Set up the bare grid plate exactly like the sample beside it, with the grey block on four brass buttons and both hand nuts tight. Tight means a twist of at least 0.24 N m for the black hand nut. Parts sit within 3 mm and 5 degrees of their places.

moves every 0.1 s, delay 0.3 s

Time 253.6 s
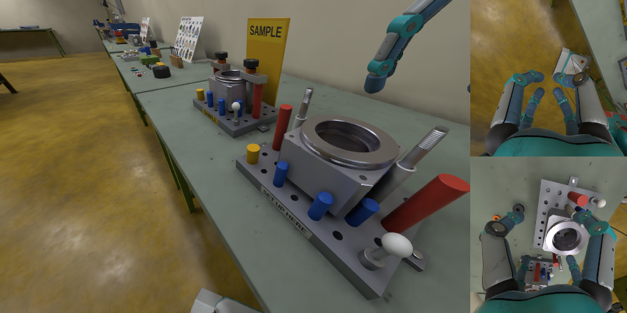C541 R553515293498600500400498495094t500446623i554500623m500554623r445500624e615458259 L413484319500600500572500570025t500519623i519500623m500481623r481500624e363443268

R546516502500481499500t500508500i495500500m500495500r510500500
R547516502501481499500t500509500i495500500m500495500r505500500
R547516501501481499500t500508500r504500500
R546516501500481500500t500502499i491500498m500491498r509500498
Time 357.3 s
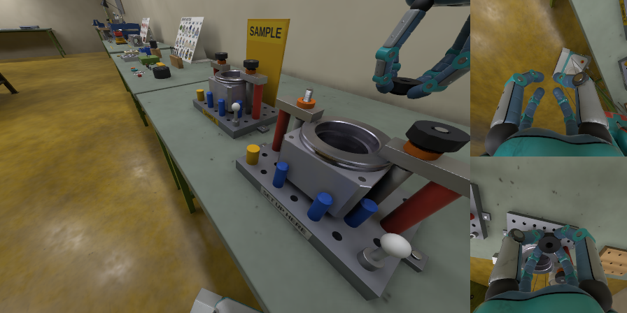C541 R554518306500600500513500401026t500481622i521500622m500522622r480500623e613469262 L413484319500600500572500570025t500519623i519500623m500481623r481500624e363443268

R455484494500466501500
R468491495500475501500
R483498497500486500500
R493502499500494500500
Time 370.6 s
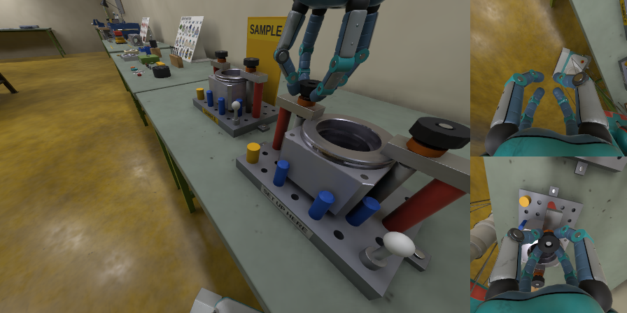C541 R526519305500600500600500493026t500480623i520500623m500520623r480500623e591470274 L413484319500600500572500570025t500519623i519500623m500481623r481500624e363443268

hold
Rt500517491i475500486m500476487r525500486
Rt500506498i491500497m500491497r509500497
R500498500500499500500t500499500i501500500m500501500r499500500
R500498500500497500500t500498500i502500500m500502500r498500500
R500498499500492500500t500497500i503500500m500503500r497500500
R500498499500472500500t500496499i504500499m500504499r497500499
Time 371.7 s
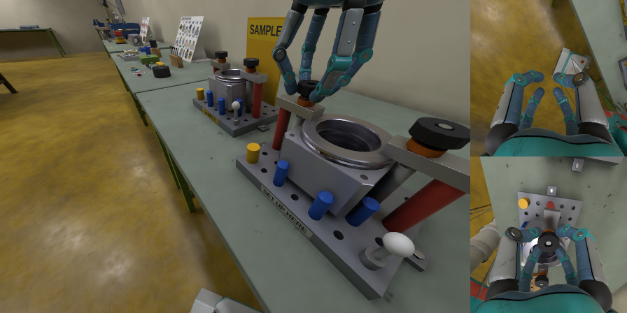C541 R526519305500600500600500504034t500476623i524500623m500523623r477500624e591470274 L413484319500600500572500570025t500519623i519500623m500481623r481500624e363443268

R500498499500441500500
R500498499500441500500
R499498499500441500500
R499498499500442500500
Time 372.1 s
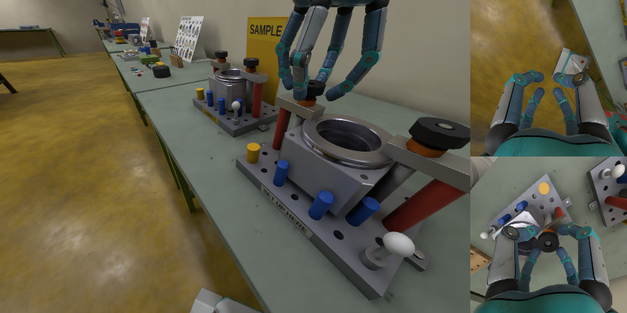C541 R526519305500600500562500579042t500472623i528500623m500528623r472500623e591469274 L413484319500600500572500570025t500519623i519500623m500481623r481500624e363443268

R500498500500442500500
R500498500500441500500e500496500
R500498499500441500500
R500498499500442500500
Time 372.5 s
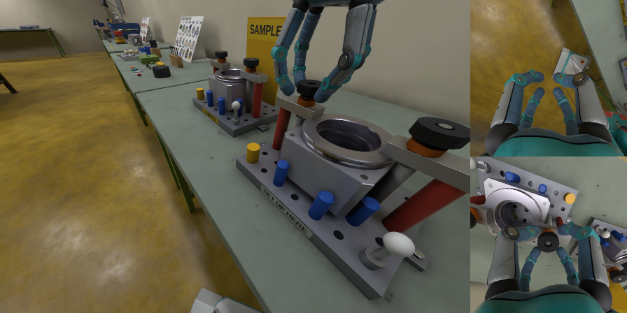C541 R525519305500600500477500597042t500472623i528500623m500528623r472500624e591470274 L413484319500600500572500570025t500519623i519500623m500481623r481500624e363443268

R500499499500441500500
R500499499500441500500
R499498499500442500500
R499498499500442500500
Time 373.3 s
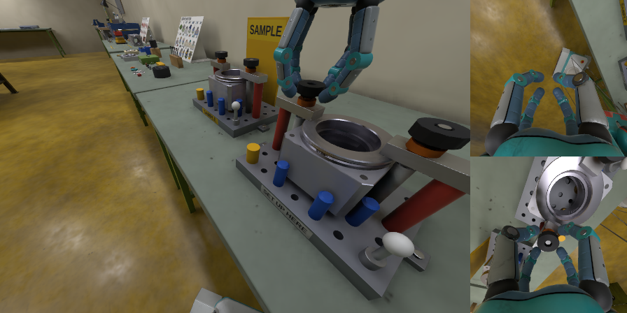C541 R525519305500600499409500458042t500472623i528500623m500528623r472500624e591470274 L413484319500600500572500570025t500519623i519500623m500481623r481500624e363443268

R500499499500441500500
R500498499500441500500
R500498499500442500500
R500498500501442500500
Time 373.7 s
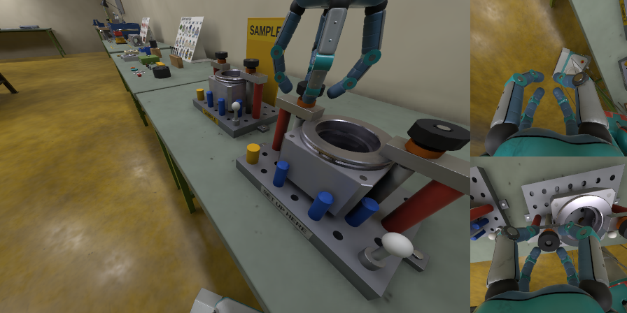C541 R526519305500600500476500403042t500472623i528500623m500528623r472500624e591469274 L413484319500600500572500570025t500519623i519500623m500481623r481500624e363443268

R500498500501445500500
R500498499500466500500
R500499499500488500500
hold
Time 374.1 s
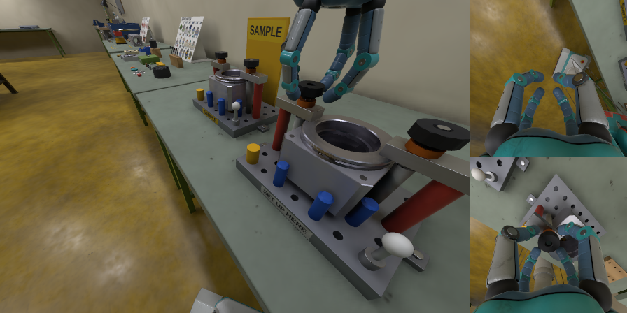C541 R526519305500600500560500420042t500472623i528500623m500528623r472500624e591470274 L413484319500600500572500570025t500519623i519500623m500481623r481500624e363443268

hold
R500498499500502500500t500504500i496500500m500496500r505500500
R500498499500503500500t500505500i495500500m500495500r506500500
R500498500500503500500
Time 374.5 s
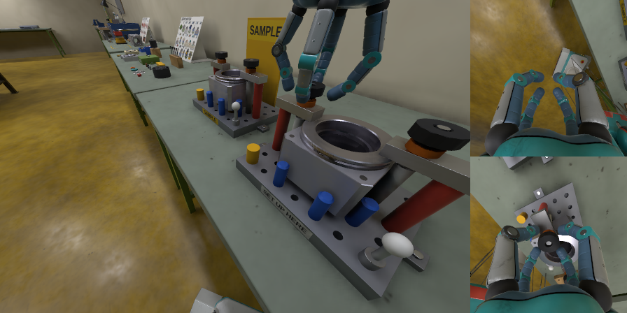C541 R526519305500600500582500442042t500472623i528500623m500528623r472500624e591470274 L413484319500600500572500570025t500519623i519500623m500481623r481500624e363443268

R500498500500507500500t500505500i495500500m500495500r506500499
R499498499500527500500t500505500i495500500m500495500r506500499e500496500
R499498499500548500500i495500500m500495500r501500500
R500498499500557500500t500503499i495500498m500494498r506500498
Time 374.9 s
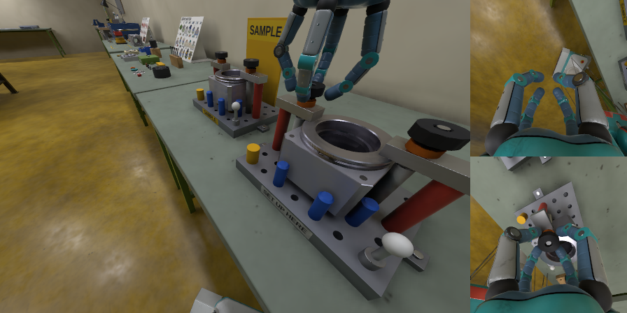C541 R526519305500600500580500440036t500476623i525500623m500525623r476500624e591470274 L413484319500600500572500570025t500519623i519500623m500481623r481500624e363443268

R500499499500558500500t500512494i482500491m500482491r518500491
R500499499500558500500t500519489i472500483m500472483r529500483
R500498499500559500500t500522487i470500480m500470480r531500480e500498500
R500498499500559500500i470500481m500470481r530500481
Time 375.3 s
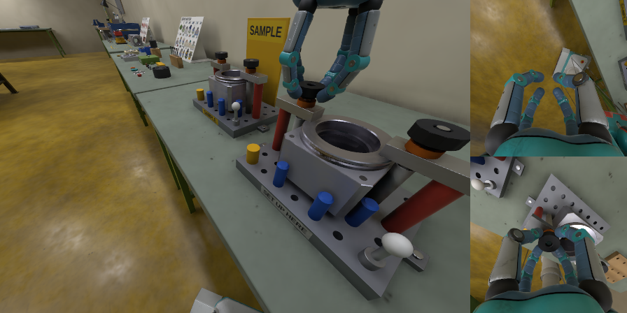C541 R526519305500600500531500405030t500479624i522500624m500522624r478500624e591470274 L413484319500600500572500570025t500519623i519500623m500481623r481500624e363443268

R499497499500558500500i471500482m500471482
R499497499500558500500
R499497499500559500500
R499497499500559500500e500497500
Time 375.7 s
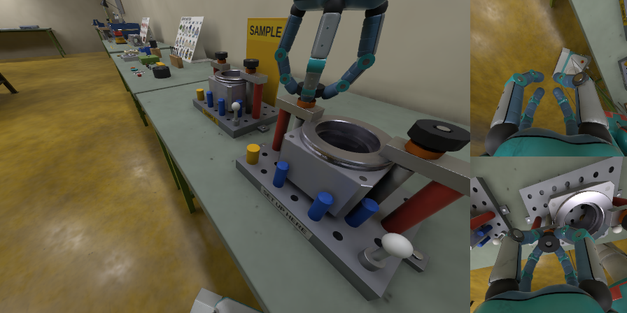C541 R526520305500600500446500416026t500480622i520500622m500521622r480500622e591470274 L413484319500600500572500570025t500519623i519500623m500481623r481500624e363443268

R499497499500559500500
R499497499500559500500
R499497499500558500500
R499497500500559500500
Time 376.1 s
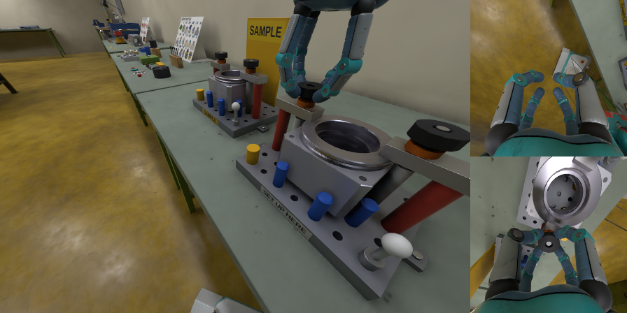C541 R526520305500600500401500489026t500480622i520500622m500520622r480500622e591470274 L413484319500600500572500570025t500519623i519500623m500481623r481500624e363443268

R499497500500559501500e500499500
R499497500501559501500
R499497500501559500500
R499497500500558500500e500499500
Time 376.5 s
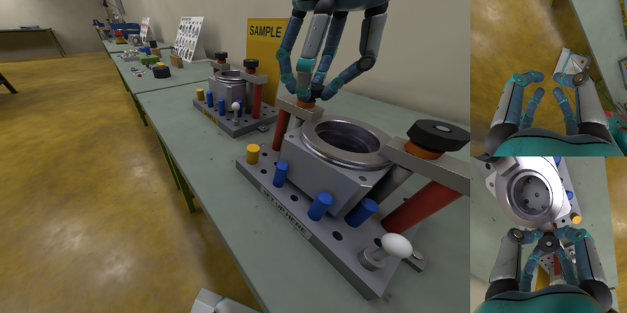C541 R526520305501600500422501562026t500480622i520500622m500520622r480500623e591471274 L413484319500600500572500570025t500519623i519500623m500481623r481500624e363443268

R499497500500559500500
R499497500500559500500
R499497500500559500500e500499500
R500497500501558500500
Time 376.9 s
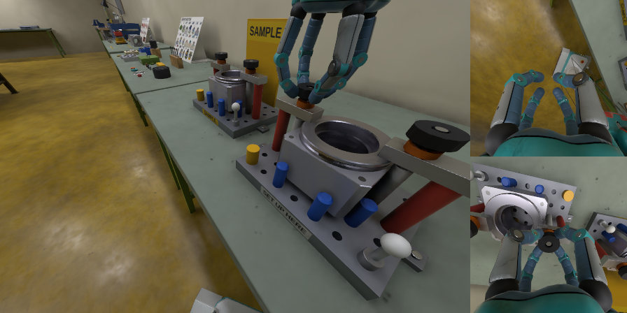C541 R526520305500600500510500599026t500480622i520500622m500521622r480500623e591471274 L413484319500600500572500570025t500519623i519500623m500481623r481500624e363443268

R500497500501559500500
R500497500500559500500
R500497500500555500500e500498500
R500497500501534500500
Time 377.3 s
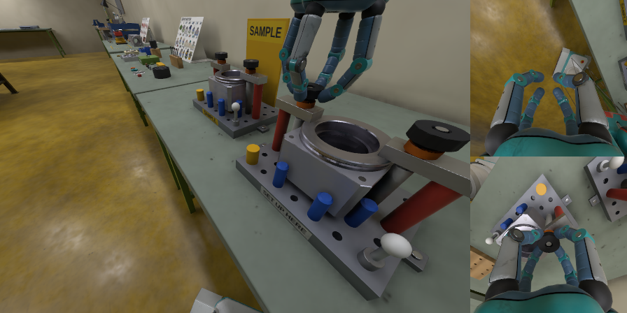C541 R526520305500600499577500564026t500481622i520500622m500521622r480500623e591471274 L413484319500600500572500570025t500519623i519500623m500481623r481500624e363443268

R500497500501512500500
hold
hold
R500497500500499500500t500511495i484500493m500484493r516500493
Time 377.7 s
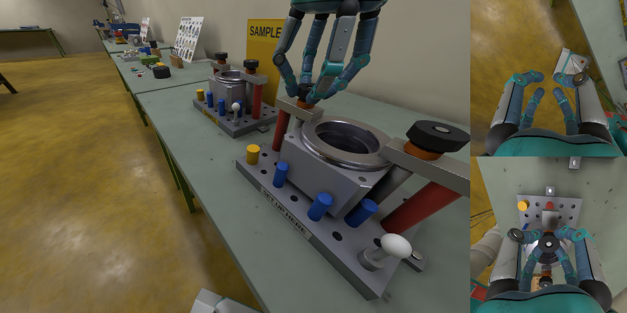C541 R526520305500600500599500485026t500481622i520500622m500521622r480500623e591471274 L413484319500600500572500570025t500519623i519500623m500481623r481500624e363443268

R500497500500498500500t500499500i499500500m500499500r501500500
R500497500500497500500t500498500i501500500m500501500r499500500
R500498499500492500500t500497500i503500500m500502500r498500500
R500498499500472500500t500497499i503500499m500503499r497500499
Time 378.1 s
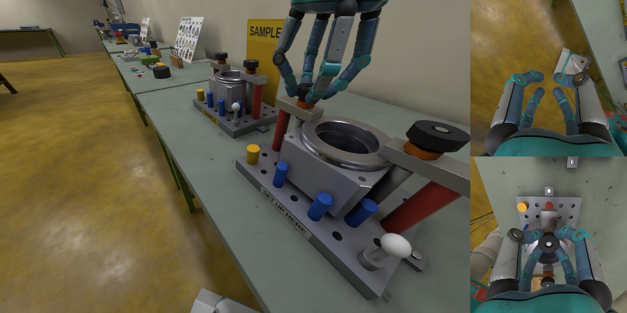C541 R526520305500600500599500483027t500480622i520500622m500521622r480500623e591471274 L413484319500600500572500570025t500519623i519500623m500481623r481500624e363443268

R500498499500452500500t500495500i505500500m500505500r495500500
R500499499500444500500i505500500m500505500r494500500
R500499499500442500500r496500500
R500499499500441500500t500498500
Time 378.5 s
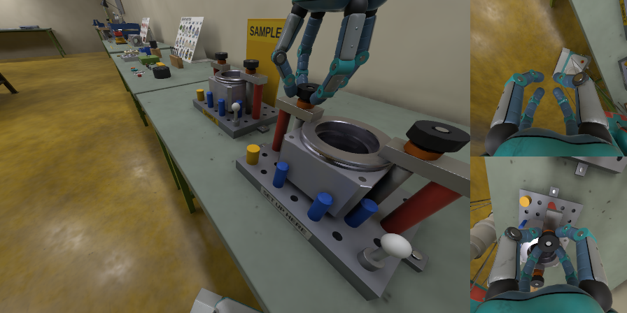C541 R526520305500600500599500514034t500476622i523500622m500524623r476500623e591471274 L413484319500600500572500570025t500519623i519500623m500481623r481500624e363443268

R500498499500441500500
R500498499500441500500t500499500e500497500
R500498499500442500500
R500498499501442500500
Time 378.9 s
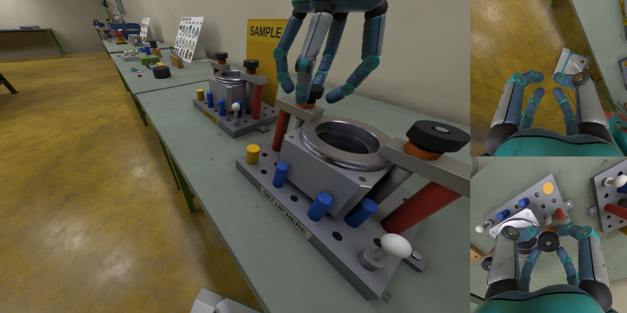C541 R526520305500600500552500585042t500473623i528500623m500528623r472500623e591471274 L413484319500600500572500570025t500519623i519500623m500481623r481500624e363443268

R500499499500441500500
R500498499500441500500
R499498499500442500500
R500498500500442500500
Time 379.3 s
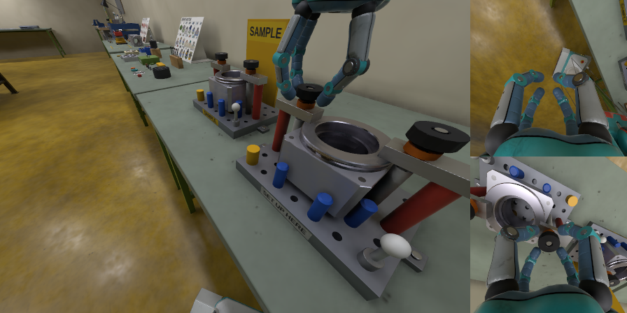C541 R526520305500600500467500594043t500472623i528500623m500528623r472500623e591471274 L413485319500600500572500570025t500519623i519500623m500481623r481500624e363443268

R500498500500441500500
R500498499501441500500e501496500
R499499499501442500500
R500498499500442499500
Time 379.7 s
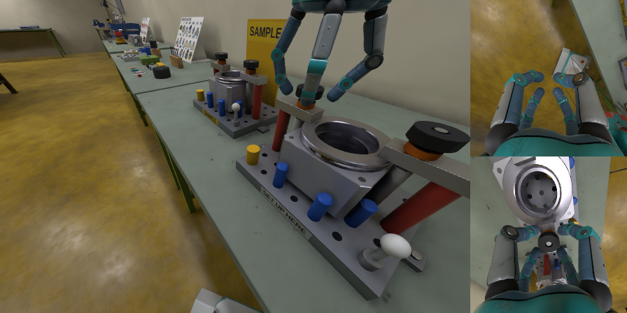C541 R526520305500600500410500544043t500472623i528500623m500528623r472500623e591471274 L413485319500600500572500570025t500519623i519500623m500481623r481500624e363443268

R500498499500441500500
R500498499500441500500
R500498499500442500500
R499498500500441500500
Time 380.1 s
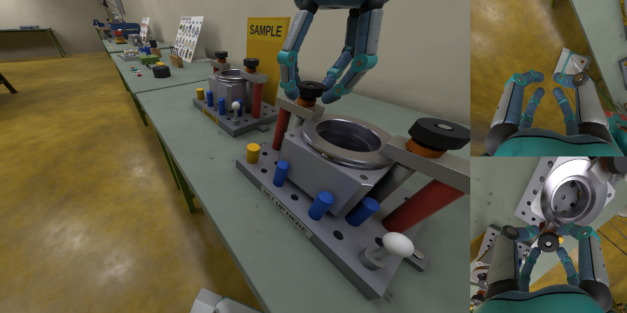C541 R526519305500600500415500448043t500472623i528500623m500528623r472500623e591469274 L413484319500600500572500570025t500519623i519500623m500481623r481500624e363443268

R499499500500441500500
R500499499501442500500e500497500
R500498499501442500500
R500498499500442500500
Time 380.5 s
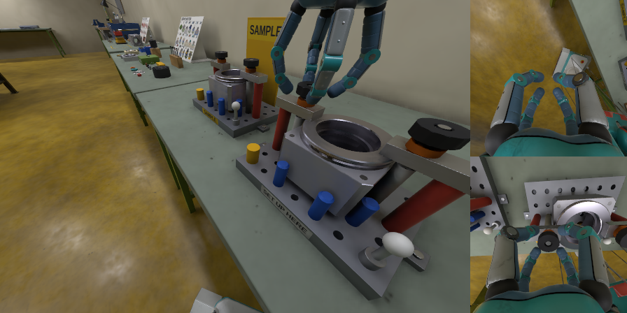C541 R526519305500600500487500401043t500472623i528500623m500528623r472500623e591470274 L413484319500600500572500570025t500519623i519500623m500481623r481500624e363443268

R500499499500445500500
R500498499500466500500
R500498499500488500500
hold
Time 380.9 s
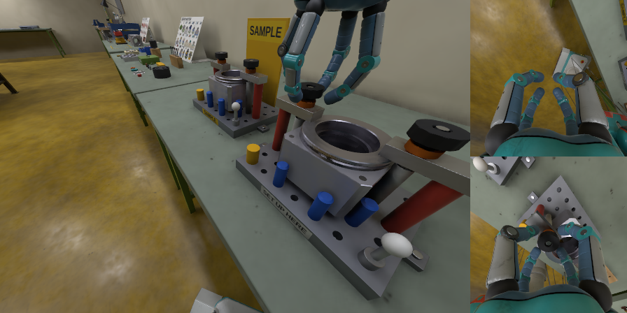C541 R526520305500600500568500427043t500472623i528500623m500528623r472500623e591470274 L413484319500600500572500570025t500519623i519500623m500481623r481500624e363443268

hold
R500498500500501500500t500503500i497500500m500496500r504500500
R500498500500502500500t500504500i496500500
R500498499500503500500m500495500r504500500
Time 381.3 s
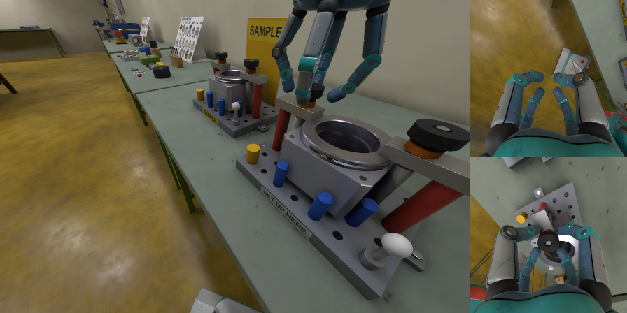C541 R526520305500600500582500442043t500472623i528500623m500528623r472500623e591470274 L413484319500600500572500570025t500519623i519500623m500481623r481500624e363443268

R500498499500508500500t500504500i496500500m500495500r504500500
R500498499500528500500t500504500i496500500m500495500r504500500
R500498500500548500500i496500500m500495500r504500500
R500499499500556500500t500499500i496500500m500498500r505500500e500498500
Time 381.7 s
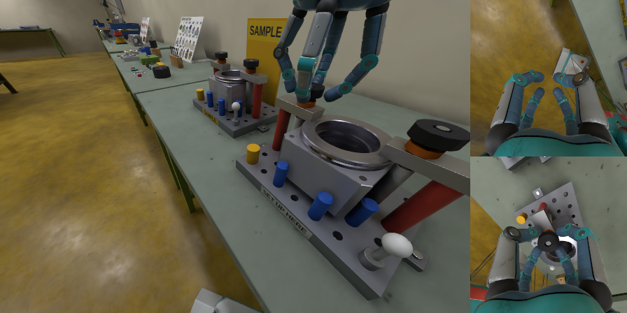C541 R526520305500600500579500439035t500476623i525500623m500524623r475500623e591470274 L413484319500600500572500570025t500519623i519500623m500481623r481500624e363443268

R500499499500558500500t500504498i494500498m500493497r507500497
R500498499500559500500t500513494i483500491m500481490r518500491
R500498500500559500500t500520490i475500485m500473484r527500484
R500498500500559500500t500515493i480500489m500479489r522500488
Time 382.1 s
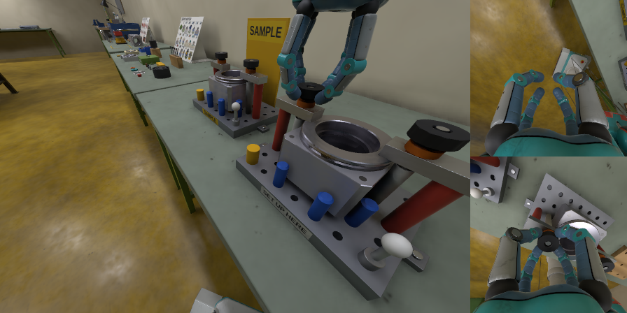C541 R526520305500600500520500402031t500477623i522500623m500522624r478500624e591470274 L413484319500600500572500570025t500519623i519500623m500481623r481500624e363443268

R500498500500558500500m500479489e498497501
R500497499500558499500t500516492i478500488m500476487r524500487
R500497499500559500500i477500488m500475486r525500486
R500498500500559500500t500519490i475500485m500473483r527500483
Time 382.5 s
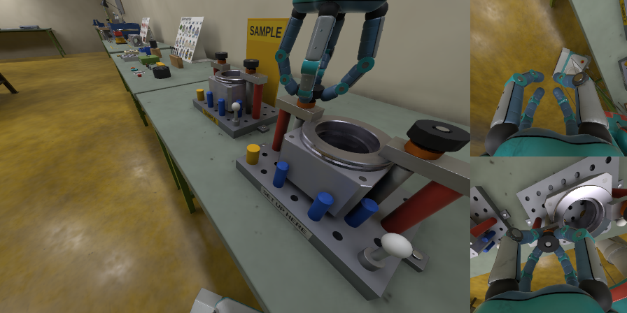C541 R526520305500600500437500423027t500479622i520500622m500520622r479500622e591471274 L413484319500600500572500570025t500519623i519500623m500481623r481500624e363443268

R500498499500559500500i474500485m500473483r528500483
R500497499500559500500t500520489i473500483m500471482r529500482
R501497499500559500500e500498500
R501498499500558500500i473500484
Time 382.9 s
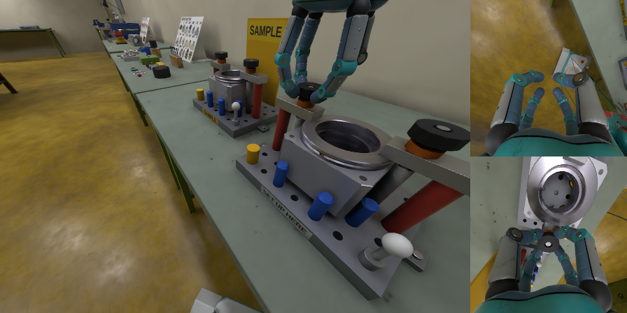C541 R526520305500600500400500500027t500479622i520500622m500520622r480500622e591470274 L413484319500600500572500570025t500519623i519500623m500481623r481500624e363443268

R501497499500559500500
R500497499500559500500e500499500
R500498499500559500500
R500497499500559500500
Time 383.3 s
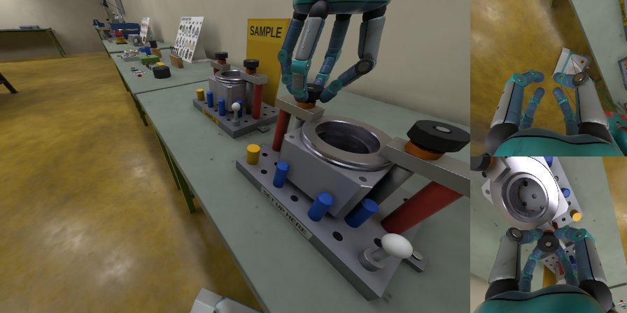C541 R526520305500600500437500578026t500480622i520500622m500520622r480500622e591471274 L413484319500600500572500570025t500519623i519500623m500481623r481500624e363443268

R500497499500559500500e500498500
R500497499500558500500
R500497498501558500500
R500497498501559500500
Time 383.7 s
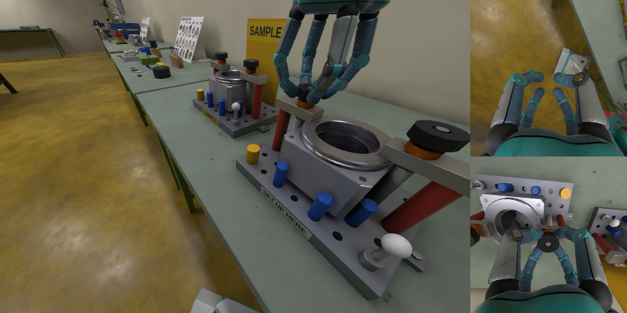C541 R526520305500600500510500599026t500480622i520500622m500520622r480500622e591471274 L413484319500600500572500570025t500519623i519500623m500481623r481500624e363443268

R500497499500559500500
R500497499500559500500e501498500
R500497499501554500500
R500497499501534500500
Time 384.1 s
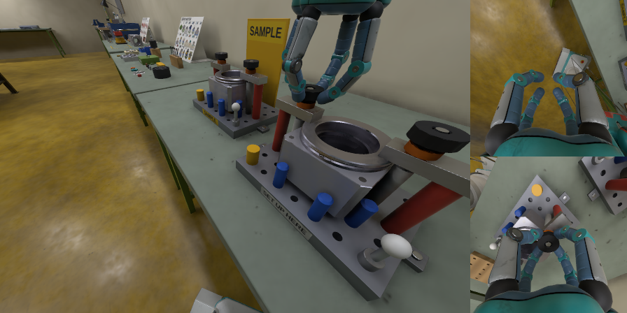C541 R526521305500600500584500555026t500479622i520500622m500520622r480500622e591471274 L413485319500600500572500570025t500519623i519500623m500481623r481500624e363443268

hold
R500497499500502500500
hold
Rt500515493i479500489m499478488r522500488
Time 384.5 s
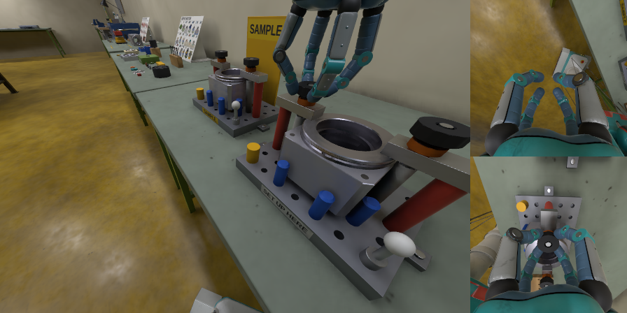C541 R526520305500600500599500483026t500479622i520500622m500519622r480500622e591470274 L413483319500600500572500570025t500519623i519500623m500481623r481500624e363443268

R500497499500499500500t500505498i492500497m500492497r508500497
R499497499500498500500t500499500i501500500m500501500r499500500
R499498499500497500500t500498500i502500500m500502500r498500500
R500498499500492500500t500497500i503500500m500503500r497500500
R500498499500472500500t500496500i503500500m500503500r497500500
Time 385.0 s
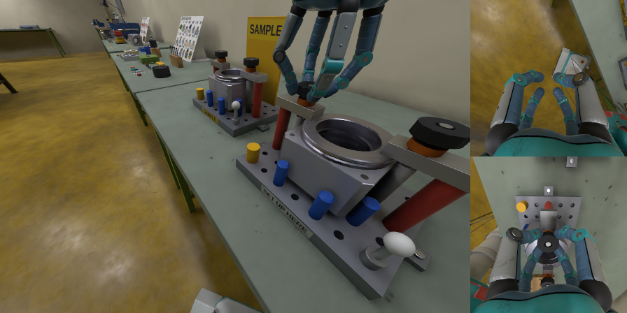C541 R526520305500600500599500483027t500479622i520500622m500520622r479500622e591470274 L413484319500600500572500570025t500519623i519500623m500481623r481500624e363443268

R500498499500452500500i503500500
R499498499500444500500m500504500r497500500
R499498500500442500500t500499500i503500500r497500500
R499498500500441500500t500499500m500503500e499496500
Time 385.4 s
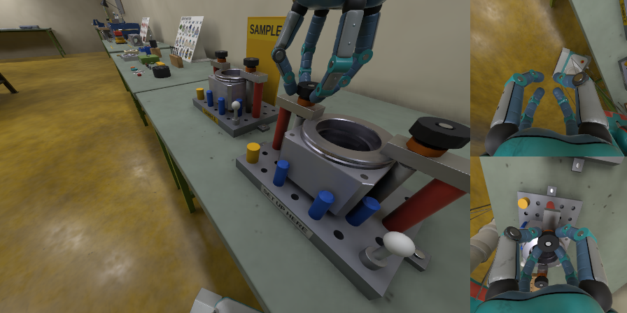C541 R526519305500600500600500504034t500476623i523500622m500523623r476500623e591470274 L413484319500600500572500570025t500519623i519500623m500481623r481500624e363443268

R500499500500441500500t500499500r498500500
R500498500500442500500
R500499499500442500500t500499500i501500500m500501500
R499498500500441500500
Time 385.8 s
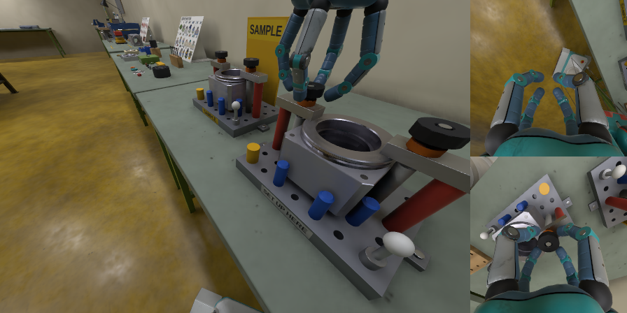C541 R525520305500600500561500579039t500473623i526500622m500527623r473500623e591470274 L413484319500600500572500570025t500519623i519500623m500481623r481500624e363443268

R500498500500441500500
R500498499500442500500
R500498499500442500500
R500498499500441500500
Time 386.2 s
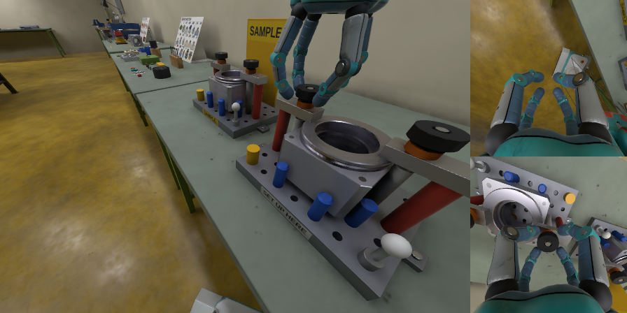C541 R525520305500600500477500597042t500472623i528500623m500528623r472500623e591471274 L413484319500600500572500570025t500519623i519500623m500481623r481500624e363443268

R500498499500441500500
R500498499501442500500e501496500
R500498500501441500500
R500498500500441500500
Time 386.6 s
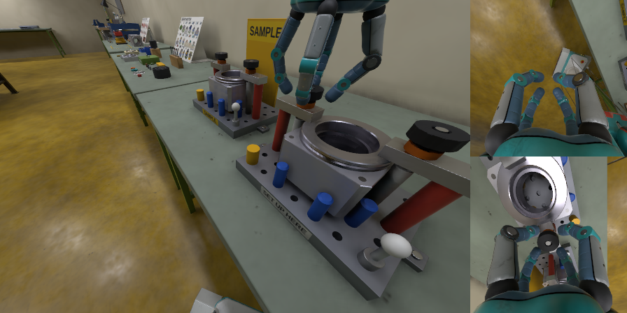C541 R525520305500600500410500543042t500472623i528500623m500528623r472500623e591471274 L413484319500600500572500570025t500519623i519500623m500481623r481500624e363443268

R499498499500442500500
R499499499500442500500
R500498499500441500500
R500498499500441500500
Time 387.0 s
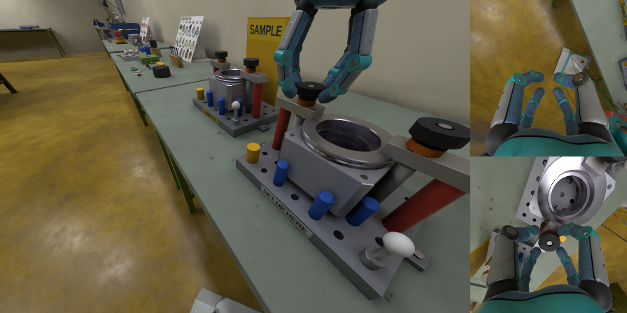C541 R526519305500600500410500457042t500472623i528500623m500528623r472500623e591469274 L413484319500600500572500570025t500519623i519500623m500481623r481500624e363443268

R500498499501442500500e500497500
R500499499501441500500
R500498499500441500500
R500498499500442500500
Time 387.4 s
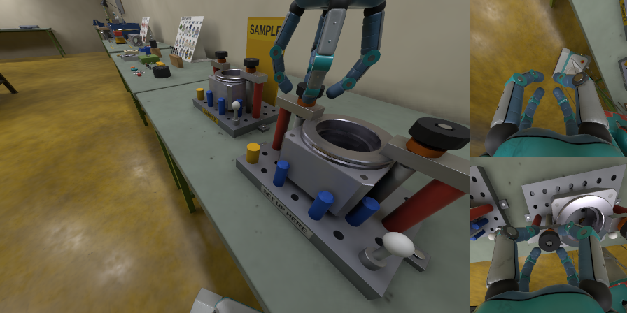C541 R525519305500600500476499403042t500472623i528500623m500528623r472500623e591470274 L413484319500600500572500570025t500519623i519500623m500481623r481500624e363443268

R500498500500446500500
R500499500500466500500
R499498499500488500500
hold
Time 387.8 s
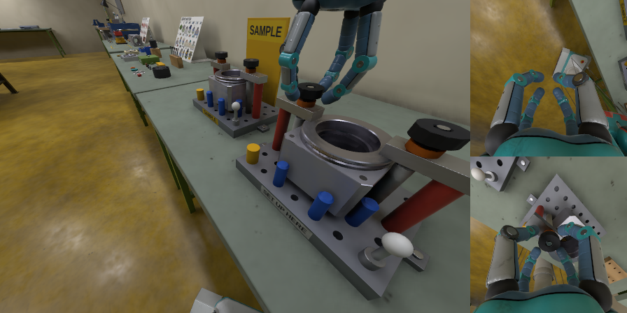C541 R525520305500600500560500420042t500472623i528500623m500528623r472500623e591470274 L413484319500600500572500570025t500519623i519500623m500481623r481500624e363443268

R500498499
Rt500503500i497500500m500496500r503500500
R500499500501501500500r504500500
R500498500501502500500t500504500i496500500m500496500
